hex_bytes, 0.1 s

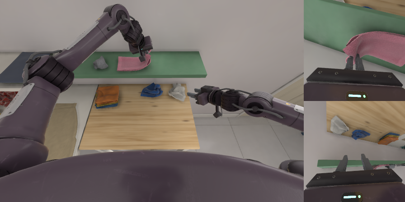R 226 498 364, -38 64 66, -87 0 -50, 42. L -35 407 583, 21 82 53, -96 27 -3, 7. Base. Head 0 58. Camera 837, 0 85 53, 100 0 0

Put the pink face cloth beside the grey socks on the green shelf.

8008008008008008009DD7DE8417B68597FE7C7F4E800800800800800
